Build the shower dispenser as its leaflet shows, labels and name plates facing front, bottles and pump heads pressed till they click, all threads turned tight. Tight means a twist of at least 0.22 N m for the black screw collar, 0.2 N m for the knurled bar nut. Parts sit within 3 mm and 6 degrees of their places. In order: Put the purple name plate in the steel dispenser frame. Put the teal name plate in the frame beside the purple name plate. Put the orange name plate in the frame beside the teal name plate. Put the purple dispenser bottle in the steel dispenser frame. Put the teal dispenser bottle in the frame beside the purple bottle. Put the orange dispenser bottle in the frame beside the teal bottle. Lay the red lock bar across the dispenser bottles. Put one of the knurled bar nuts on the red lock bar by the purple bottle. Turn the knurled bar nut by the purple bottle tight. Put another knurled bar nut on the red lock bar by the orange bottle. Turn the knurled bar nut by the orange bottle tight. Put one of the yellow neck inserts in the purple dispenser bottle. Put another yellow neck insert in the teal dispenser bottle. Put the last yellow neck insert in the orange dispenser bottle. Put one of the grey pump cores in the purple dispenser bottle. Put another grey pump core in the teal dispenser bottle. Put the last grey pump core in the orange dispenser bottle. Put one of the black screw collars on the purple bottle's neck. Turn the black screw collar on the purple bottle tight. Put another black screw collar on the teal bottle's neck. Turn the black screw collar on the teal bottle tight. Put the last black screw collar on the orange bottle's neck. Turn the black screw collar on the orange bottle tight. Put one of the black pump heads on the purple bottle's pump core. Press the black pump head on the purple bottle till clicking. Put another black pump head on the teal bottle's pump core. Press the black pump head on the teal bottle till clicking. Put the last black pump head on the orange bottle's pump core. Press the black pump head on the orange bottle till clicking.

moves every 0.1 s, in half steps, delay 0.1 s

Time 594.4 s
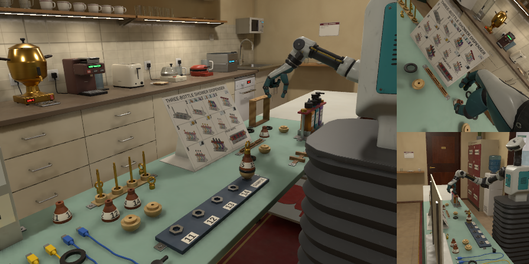C517 R585557567501600500405500531040t514519624i524575626m506575625r490540566l478539559e655534502

R500492498
R500480498e498484500
R500462498e498468498
R499446496e496454499
R499440496e496452499
R499440496e494452501
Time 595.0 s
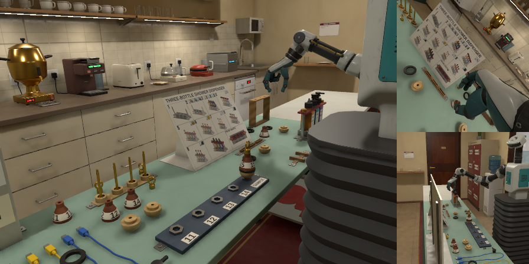C517 R585548567500600501405500531040t514519624i524575626m506575625r490540566l478539559e654526502

R500448498e496454499
R500454498e498456498
R500454498e498456498
R499456496e498456498
R499458496e500456498
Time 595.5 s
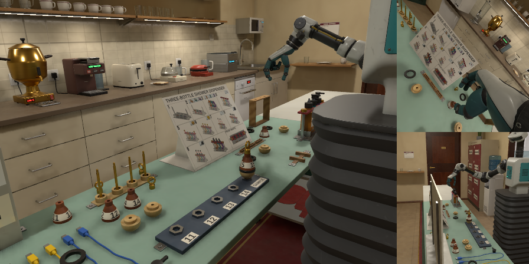C517 R585535567500600500405500531040t514519624i524575626m506575625r490540566l478539559e653515501

R499468496e501460496
hold
R500494498
hold
hold
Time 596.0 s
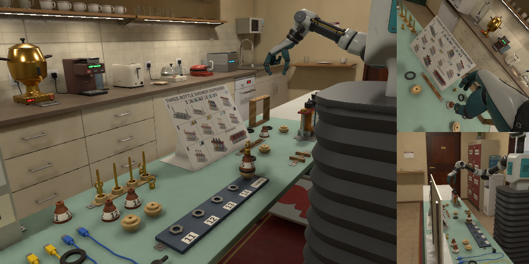C517 R585533567501600500405500531040t514519624i524575626m506575625r490540566l478539559e653510501

hold
hold
B500500501
B500501506
B500502514
B500502523
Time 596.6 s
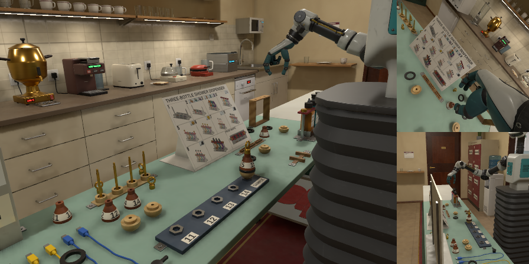C517 R583533567500600500405500530040t514519624i524575626m506575625r490540566l478539559e651510502

B499503531
B499504538
B499505546
B499506553
B499506559
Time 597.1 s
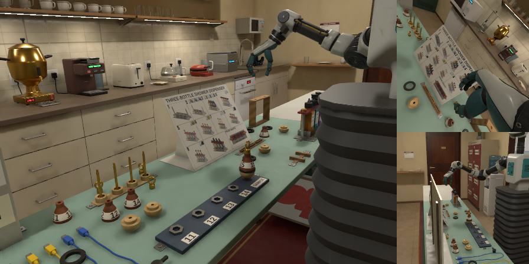C517 R559533561500600501401500517040t514519624i524575626m506575625r490540566l478539559e633510505

B499507564
B499507570
B499508576
B499508579
B498509582
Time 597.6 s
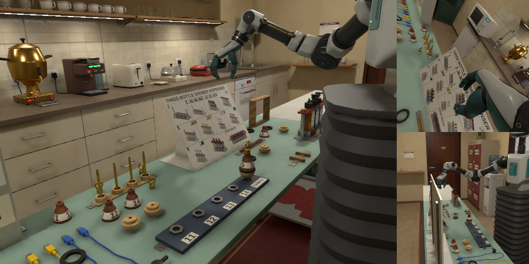C517 R513533539500600501401500489040t514519624i524575626m506575625r490540566l478539559e602510506

B498509585
B498509587
B499509587
B498509587
B498509586
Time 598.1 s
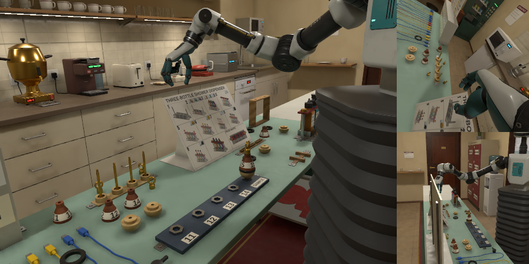C517 R471533499500600501409500459040t514519624i524575626m506575625r490540566l478539559e566510496

B498509584
B499509582
B499509579
B499508576
B498507572
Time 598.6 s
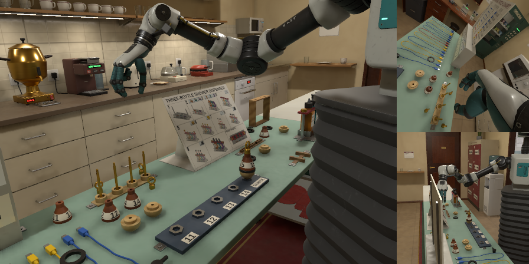C517 R446533457500600501423500436040t514519624i524575626m506575625r490540566l478539559e536510476

B499507565
B499507561
B499506554
B499505547
B499504539
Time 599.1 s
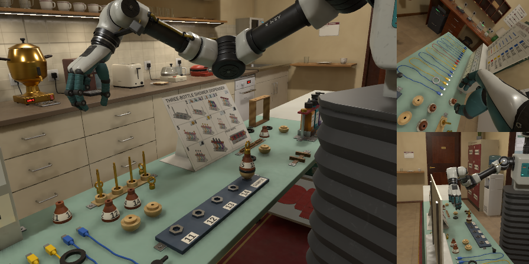C517 R434533414500600501440501420040t514519624i524575626m506575625r490540566l478539559e519510457

B500503532
B500502524
B500502515
B499501507
hold
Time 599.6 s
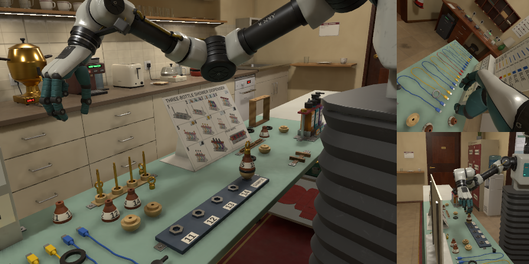C517 R432533401500600501446500416040t514519624i524575626m506575625r490540566l478539559e514510450

hold
hold
hold
hold
R515512490500494500500
